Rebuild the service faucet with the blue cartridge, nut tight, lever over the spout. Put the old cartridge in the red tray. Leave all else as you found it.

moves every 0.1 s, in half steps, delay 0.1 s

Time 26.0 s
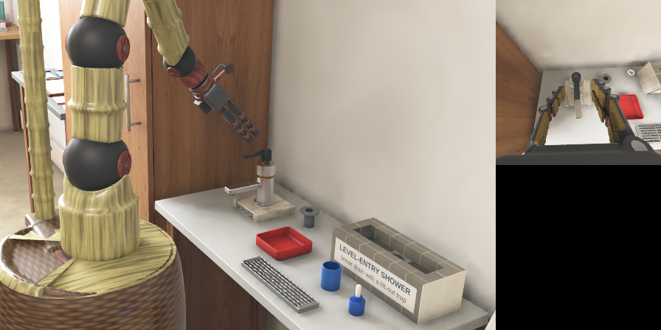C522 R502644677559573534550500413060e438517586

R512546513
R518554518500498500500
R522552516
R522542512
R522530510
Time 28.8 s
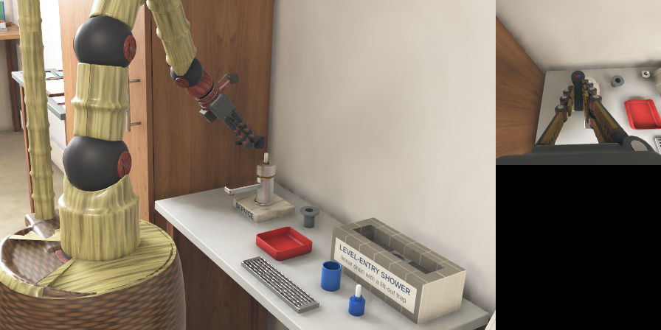C522 R503653689558574534551500414017e442523601

R458582540
R459588537501498504500
R460590535501498504500
R464588534
R468586531501500502500
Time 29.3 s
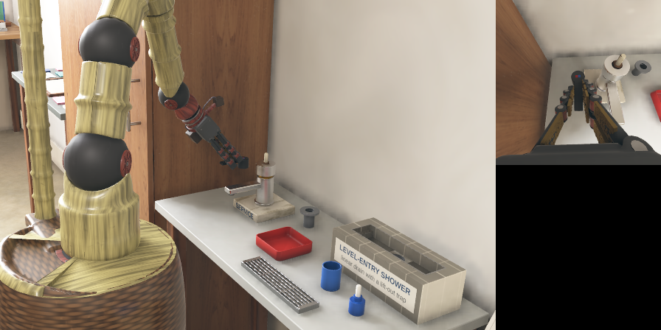C522 R493674701556576533551500414017e441535619

R474582525501500502500
R482572516
R489560505501498502500
R494542500
R497526497
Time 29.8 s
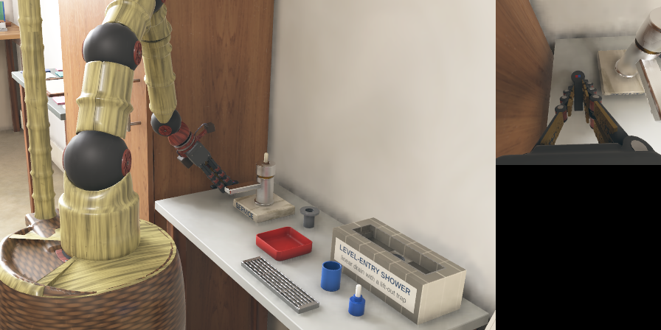C522 R487696707555576533551500414017e441552635

R499514496
R499506498
hold
R499504498499500502511
hold
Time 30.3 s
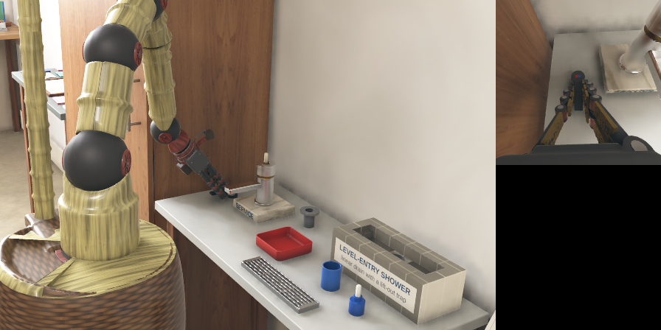C522 R487699707556576534551501414017e441553636

hold
hold
hold
R501496496500500500500
hold
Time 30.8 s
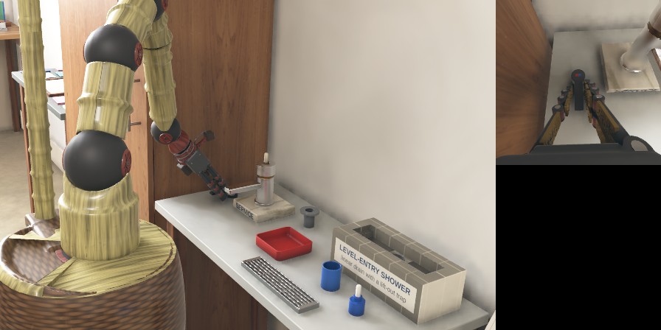C522 R487700707555577533551500414028e441554636

hold
hold
hold
R497486497
R494474494
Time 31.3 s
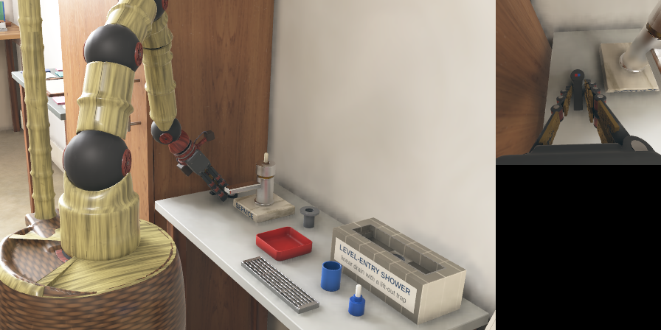C522 R487700707555577533551500414028e441554636

R491450490
R491432484502500499540
R500410479502500499540
R512400471501500498540
R533396463501502498540
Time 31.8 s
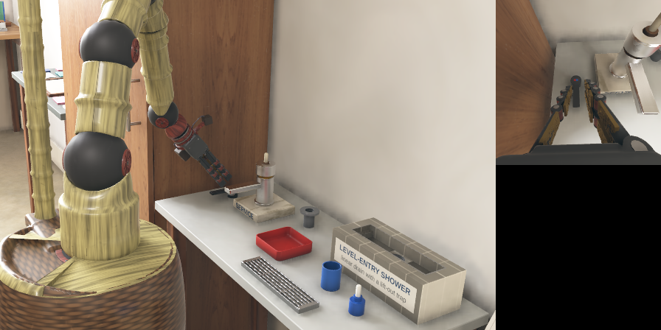C522 R487681703556576534551501414028e439540624

R550406451501502498540
R570418441501502496540
R580434434501502496500
R580456438501502496500
R574478448
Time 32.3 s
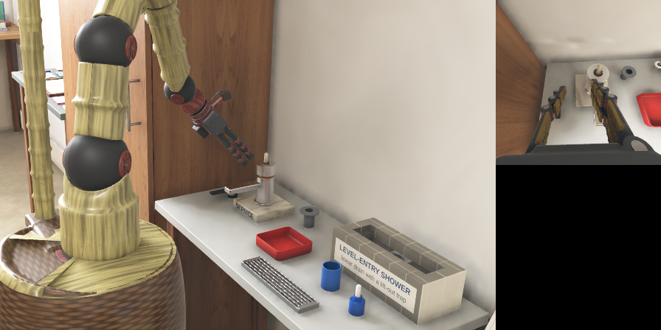C522 R503663689558574535551501414063e444528606

R562504471e532508503
R552522491e532520524
R537530505e529528535
R526528509501502498500e524528532
R514516504e516520524
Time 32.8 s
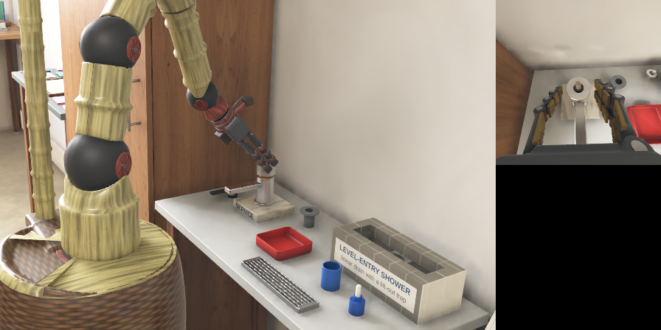C522 R515668687558574534550500413071e450530607

R508508500502500499476e512514517
hold
R501498498500500500500
hold
hold
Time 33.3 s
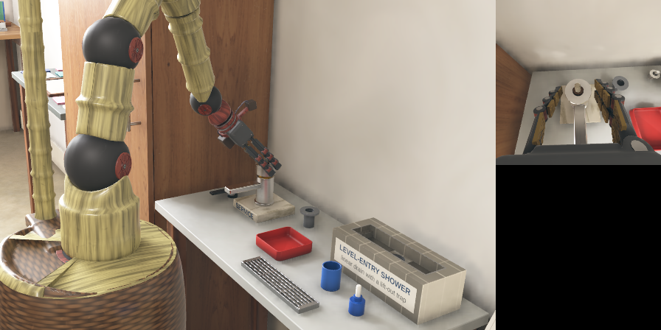C522 R517670687559573534550500413069e452533610

hold
hold
hold
hold
hold
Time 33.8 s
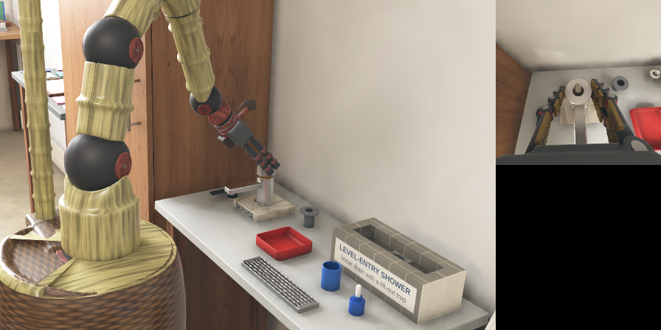C522 R517670687559573534550500413055e452533610

hold
hold
R499488496
R499476496
R499456498
R497440497
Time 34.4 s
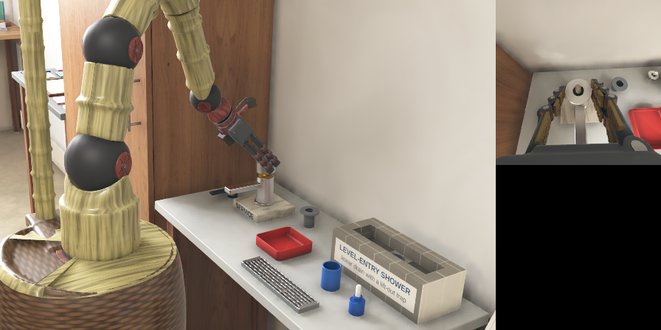C522 R517667687559573534550500413055e451532609

R495426497
R489426497
R472442498
R452466500
R427498499
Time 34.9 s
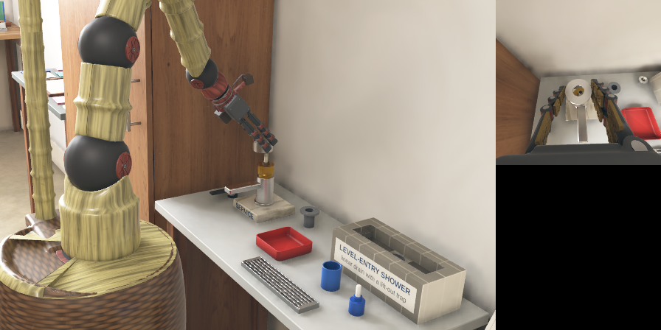C522 R513652687559573534550500413055e446523600

R410524500
R403546498
R408556499
R418570498
R424580498
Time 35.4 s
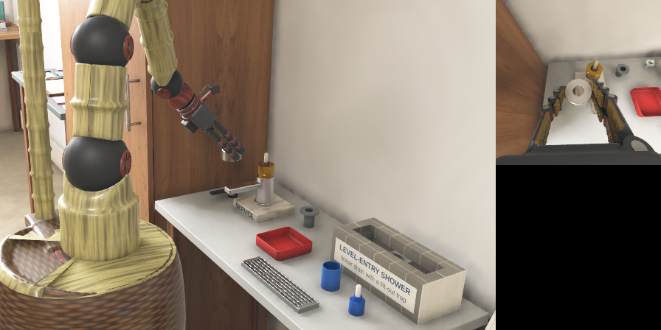C522 R491661688560573534550500413055e438525604

R428588497
R430588496
R436586496
R447584497
R463576496e482558564
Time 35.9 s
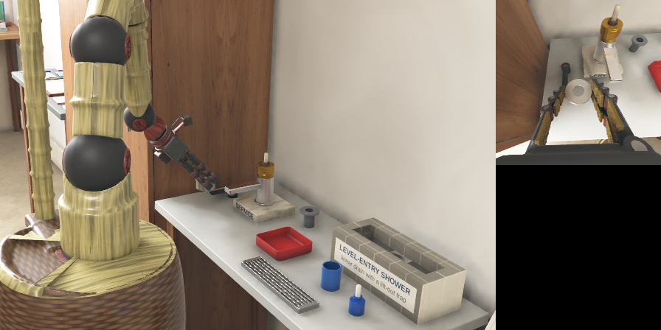C522 R472686688559573534550500413055e430540622

R476566497e488552556
R489548497
R497534497
R499514498
R498508494500500500511
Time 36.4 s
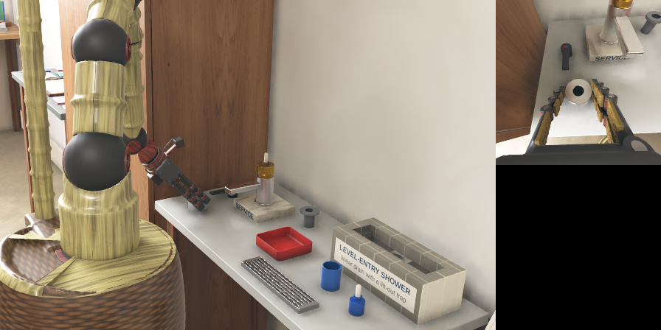C522 R469699688559573534550500413055e428549631

R499500496
hold
hold
hold
hold
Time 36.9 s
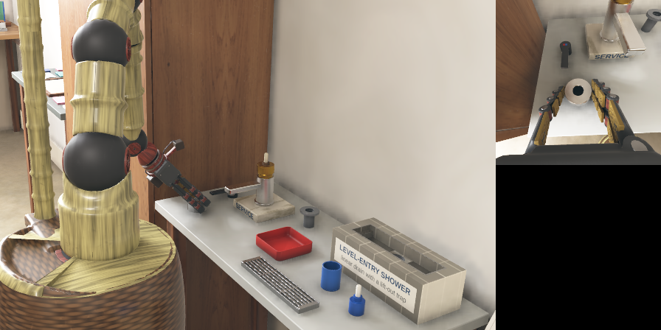C522 R469700688559573534550500413065e428550632

hold
hold
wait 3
R500496500
hold
hold
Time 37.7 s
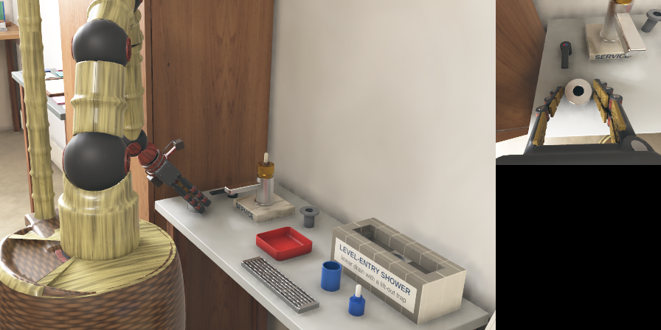C522 R469699688559573534550500413066e428549631

hold
R494488495
R491478492
R484460488
R478446484501502502500
R481432485506510506500
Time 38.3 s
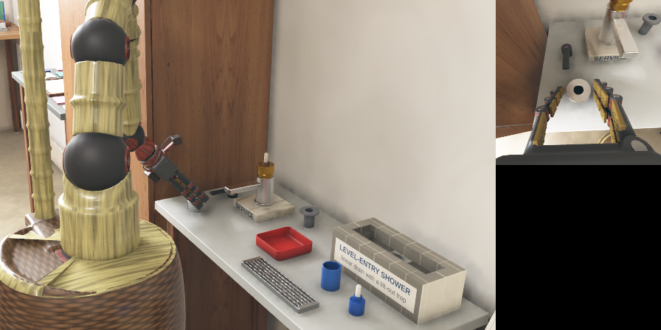C522 R466693687559573534550501413066e426544626

R491430484510522514500
R511434488520542525500
R532442496530560537500
R552450501537576545500
R564452504540586549500
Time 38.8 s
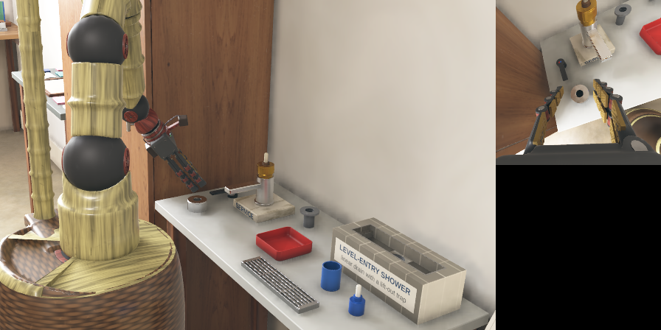C522 R469679685553580529516524404066e429533615

R568454502538592549500
R566452505535594548500
R566454505532598545500
R566454503527600542500
R565456501522602539500
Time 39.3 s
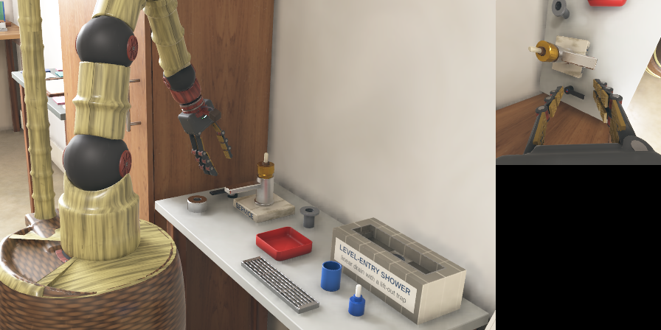C522 R488667686534592517425538446066e443526606

R566454503520604538500
R566456503515606535500
R566460503510608534500
R568466503507608531500
R570474502504606528500
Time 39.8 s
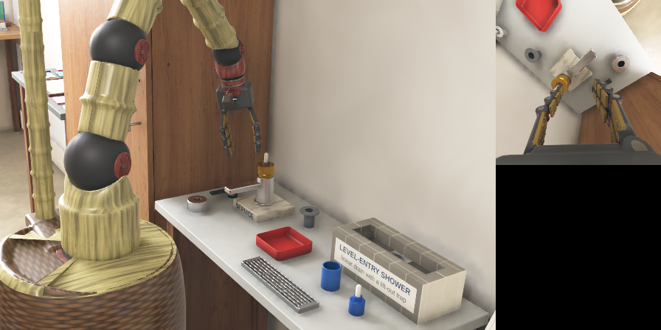C522 R506657687514599506408511537066e455528608

R564488504501594523500
R555502502498578520500
R537516499496556514500
R523522499498536507500
R510522497499516502500
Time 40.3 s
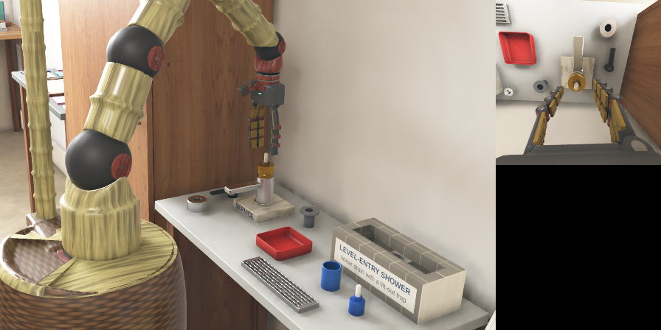C522 R518658689500600500444500583066e466534613

R501516496
hold
R499500496
hold
hold
hold
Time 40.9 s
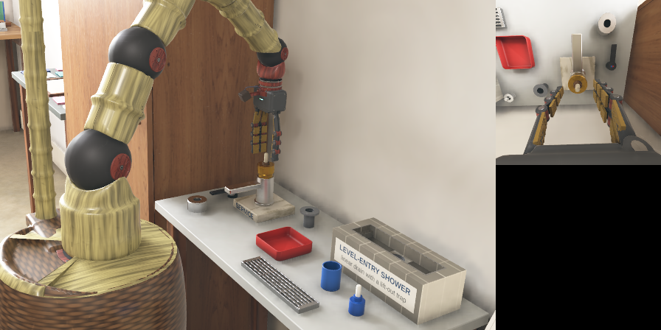C522 R519661688500600500448500585066e468537614

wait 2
R499504496500500500491
R499512496
R498524494
R498530494
R496534495
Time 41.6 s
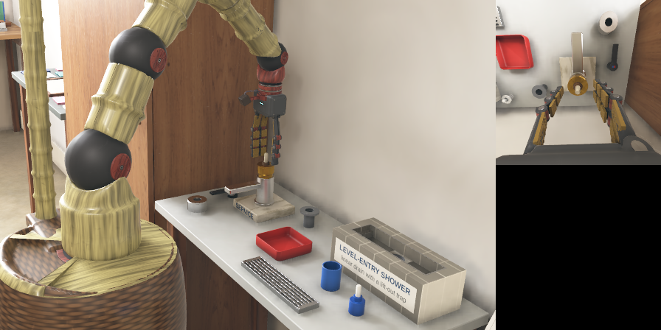C522 R519666688499600499448500585063e469539616

R497530497
R499518496
R499508496501500498482
hold
R499498496
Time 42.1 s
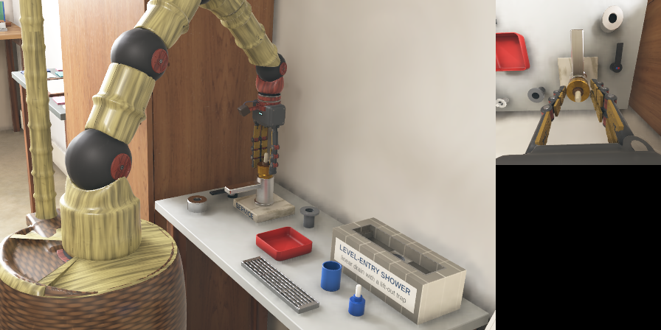C522 R518671688500600500448500585050e470540617

hold
hold
hold
R499496498501492502500
R499496498501454502500
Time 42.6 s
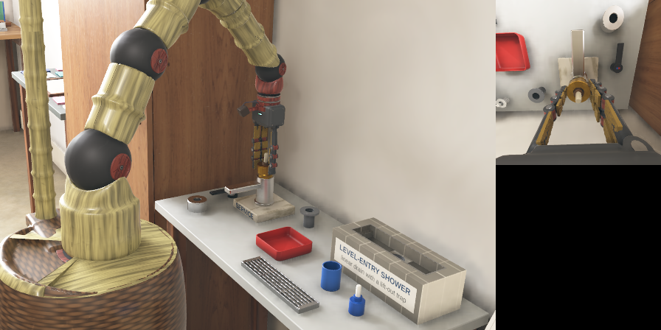C522 R518671688500600500447500584047e470540618

R499496498502412499500
R499496498502388499500
R499496498502382499500
R499496498500380500500
R499496498500382500500
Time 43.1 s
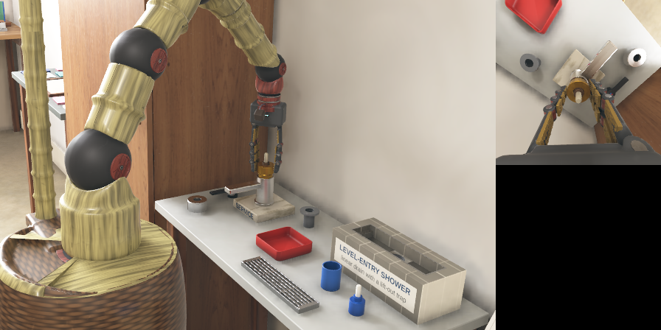C522 R518671688500600500400500509047e470540617

R499496498500382500500
R499496498501382502500
R499496498501382502500
R499496498500382500500
R499496498500382500500
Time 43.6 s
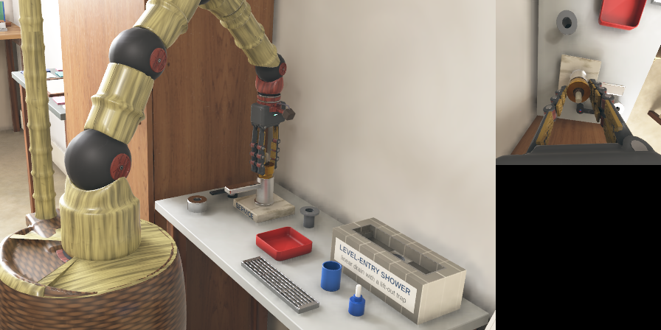C522 R518671688500600500434500425047e470541617

R499496498500382500500
R499496498500382500500
R499496498500382500500
R499496498500382500500
R499496498500390500510
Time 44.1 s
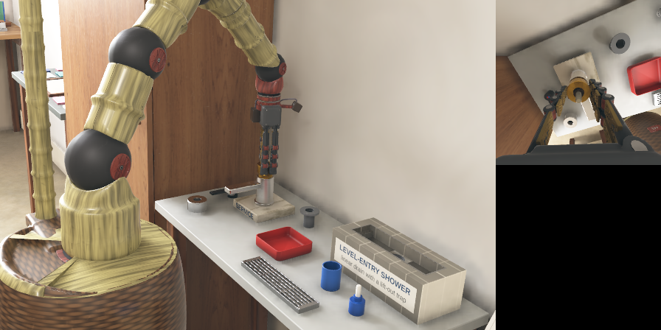C522 R518671688500600500541500409047e470541617

R499496498500428500508
hold
hold
hold
hold
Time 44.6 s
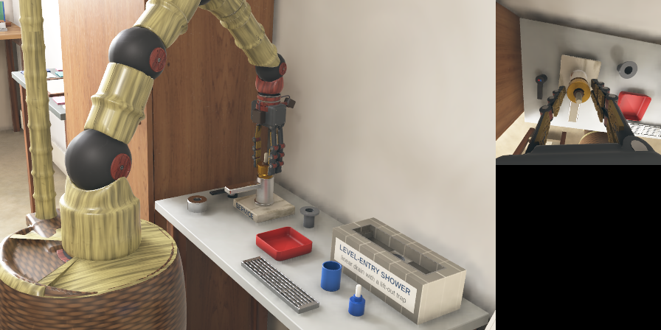C522 R518671688500600500567500426057e470541617

hold
hold
R499496496500508500500
R499496498500548500500
R499496498500596500500
R499496498500622500500
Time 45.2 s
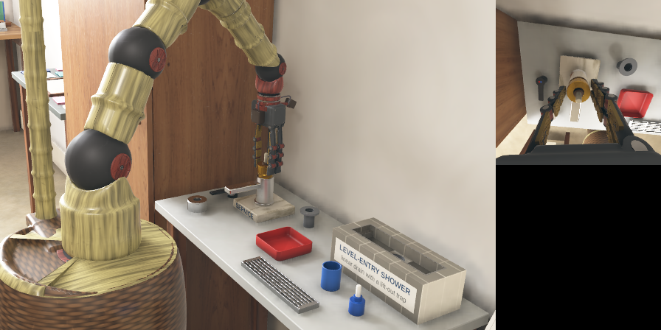C522 R518671688500600500557500418055e470541617

R499496496500626500500
R499496496500626500500
R499498496500628500500
R499498496500628500500
R499498496500628500500
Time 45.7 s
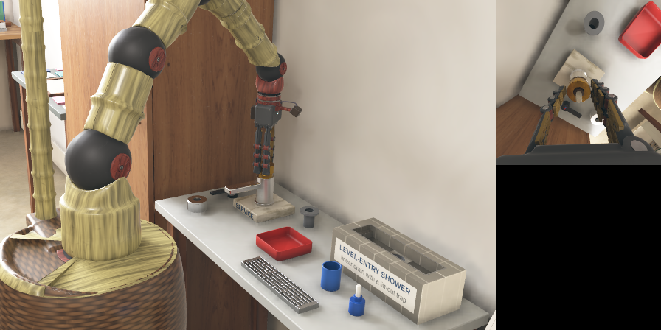C522 R518671688500600500453500412055e470541617

R499496496500626500500
R499496498500626500500
R501496498500626500500
R499496498500628500500
R499496496500628500500
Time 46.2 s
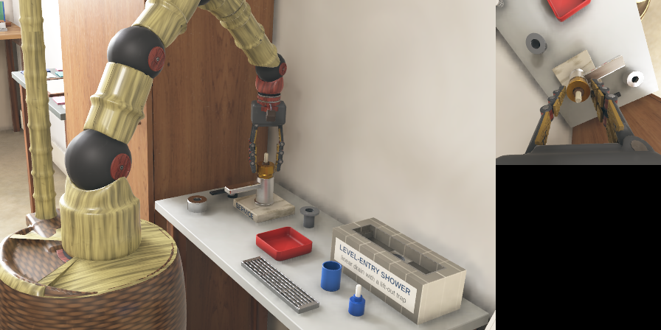C522 R518671688500600500401500515055e470541617

R499494496500628500500
R499496496500626500500
R499496498500626500500
R499496498500626500500
R499496498500628500500
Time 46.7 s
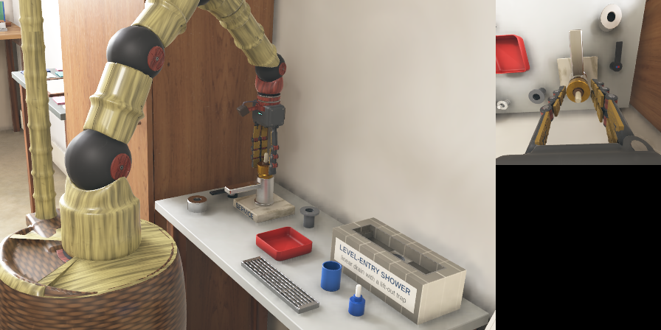C522 R518671688500600500460500592055e469541617

R499496496501628502500
R499496496500628500500
R499496496500626500500
R498496499500626500500
R499496498500626500500
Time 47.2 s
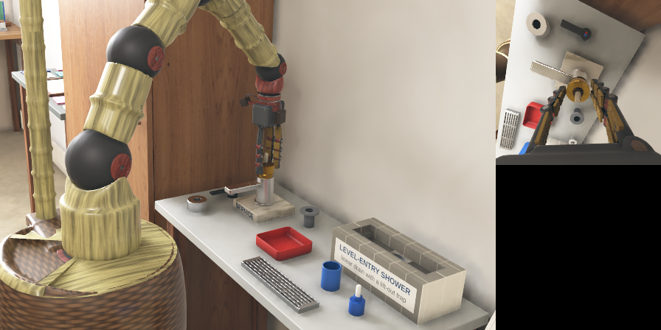C522 R518671688500600500566500575055e469541617

R499496498500620500483
R499498496500578500500
R499496496502532499500
Re508498514
hold
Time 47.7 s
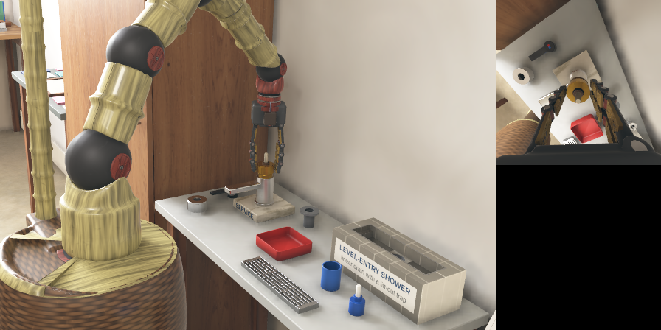C522 R518671688500600500600500506050e470541617

hold
hold
hold
hold
hold
R499496498500450500500
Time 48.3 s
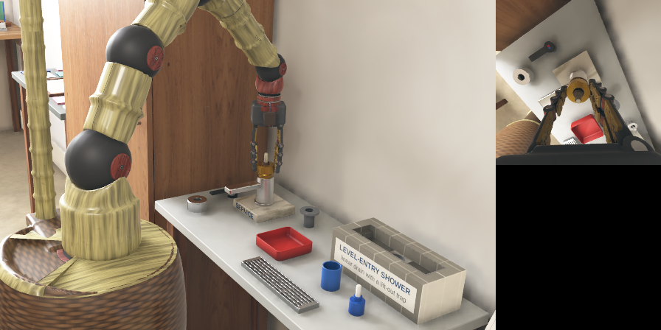C522 R518671688500600500600500506047e469541617

R499496498500400500500
R499496498500374500500
R499496498500374500500
R501496498500372500500
R501496498500372500500
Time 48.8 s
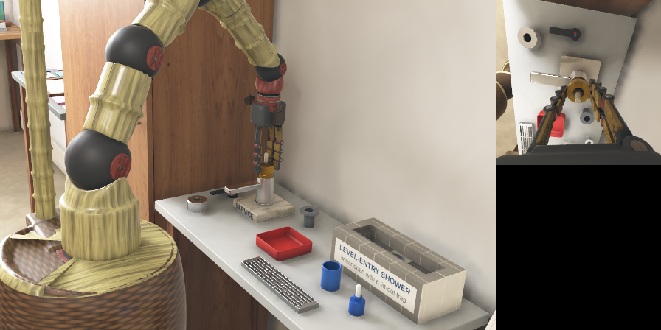C522 R518671688500600500567500574047e470541617

R501496498502372499500
R501496498502374499500
R501496498502374499500
R502496499502372499500
R500496500502372499500
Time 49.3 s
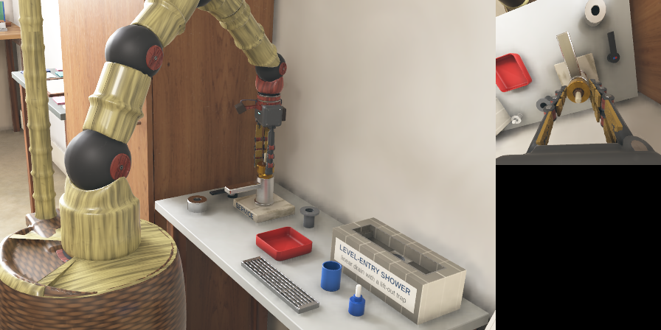C522 R518671688500600500462500593047e469542617

R500496500502372499500
R500496500502374499500
R500496500502374501500
R500496500502372501500
R500496500502372501500
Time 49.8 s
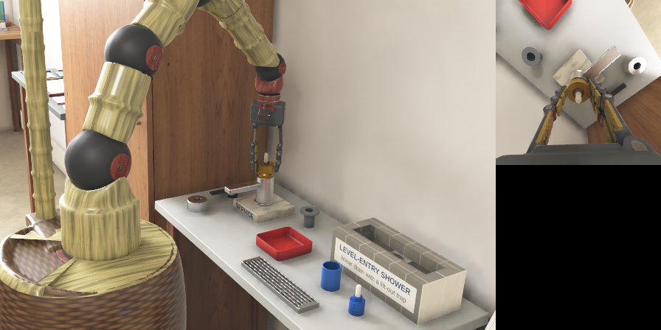C522 R518671688501600499400501495047e469542617

R500496500501372502500
R500496500501374502500
R498496501501374502500
R498496499501372502500
R498496499500372500500
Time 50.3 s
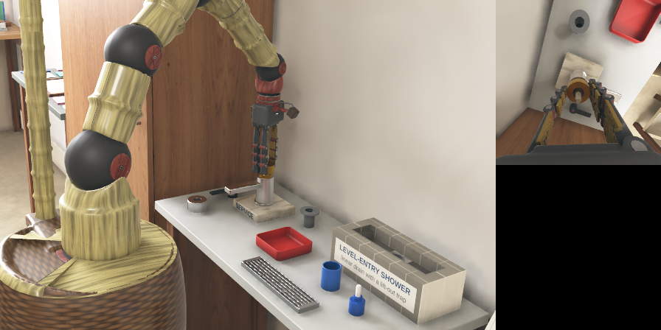C522 R518671688501600500451500413047e469542616

R498496499500372500500
R498496499500374500500
R498496499500382500510
R499496498500422500508
R499496498500468500500
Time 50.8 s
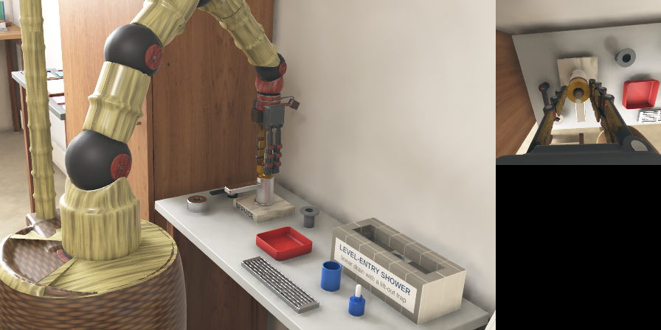C522 R518671688500600500556500417047e469542616

hold
hold
hold
hold
R499496496
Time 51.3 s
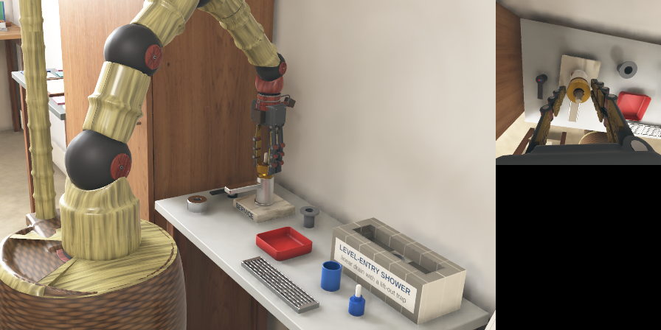C522 R518671688500600500567500426055e469542616

R499496496500508500500
R499496496500550500500
R499496496500596500500
R499496498500622500500
R499496498500626500500
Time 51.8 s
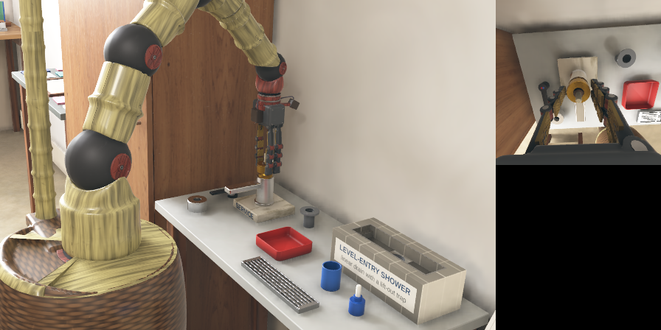C522 R518671688500600500539500408055e469542616

R499496498500626500500
R499496496500626500500
R499496496500628500500
R499498496500628500500
R499498498500628500500
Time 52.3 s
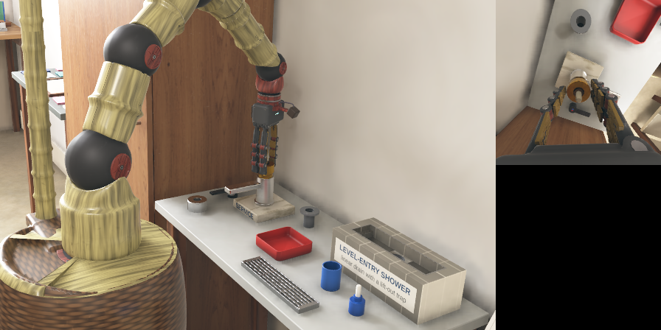C522 R518671688500600500435500424055e469542616

R499496498500626500500
R499496498500626500500
R499496496500628500500
R499496496500628500500
R499496496500626500500
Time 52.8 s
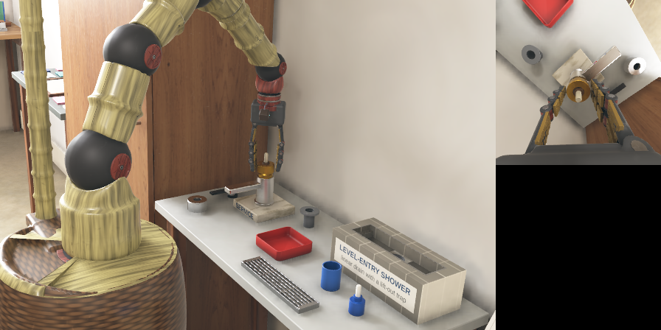C522 R518671688500600500404500526055e469542616

R499496498500626500500
R499496498500628500500
R499496496500628500500
R499498496500626500500
R499496496500626500500
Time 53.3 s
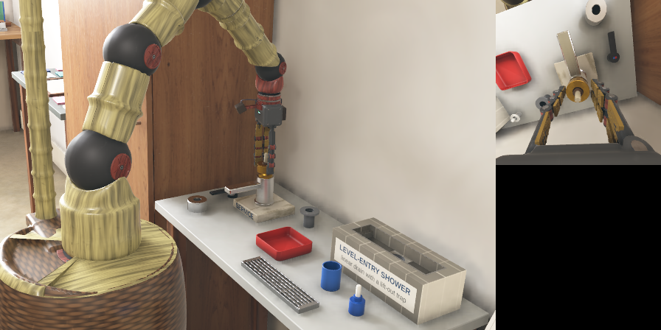C522 R518671688500600500482500598055e469542616

R499496498500628500500
R499496496502628499500
R499496496502626499500
R499496496500626500500
R499496498500620500483
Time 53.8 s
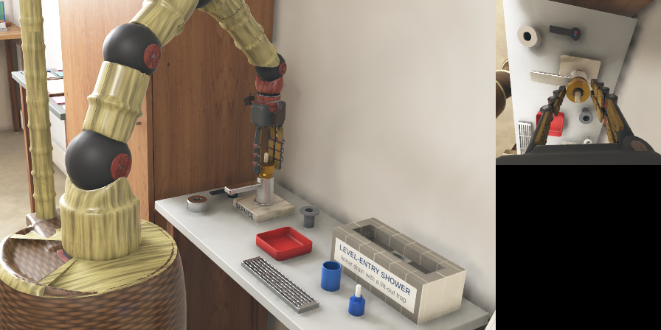C522 R518671688500600500581500559055e469542616

R498496499500578500500
hold
R499496496500504500500
hold
hold
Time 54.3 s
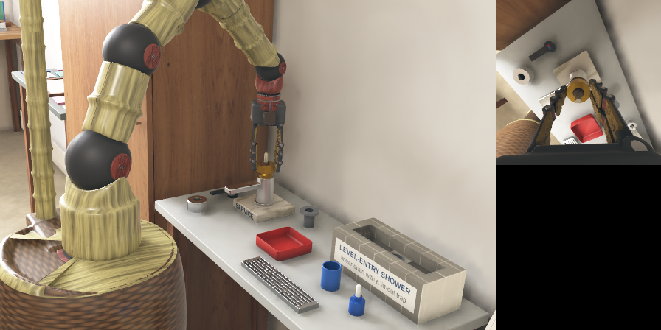C522 R518671688500600500600500506048e469542616

hold
hold
hold
hold
R499498496500450500500
